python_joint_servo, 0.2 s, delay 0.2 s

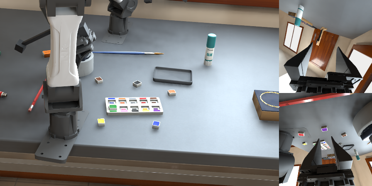R joints 113 -18 134 72 115 106, 28 -138 56, 44 5 -89, -15 99 -2, 35. L joints -50 -40 146 38 28 -41, 281 348 131, 85 -37 -38, 33 93 -16, 75. Camera 334 -1135 630, -11 85 -51, 98 17 7
right.servo_j([1.978, -0.318, 2.347, 1.255, 2.012, 1.856])
right.gripper.move(0.035)
left.servo_j([-0.865, -0.695, 2.552, 0.663, 0.485, -0.721])
left.gripper.move(0.075)

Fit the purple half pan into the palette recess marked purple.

right.servo_j([1.964, -0.302, 2.428, 1.150, 2.005, 1.850])
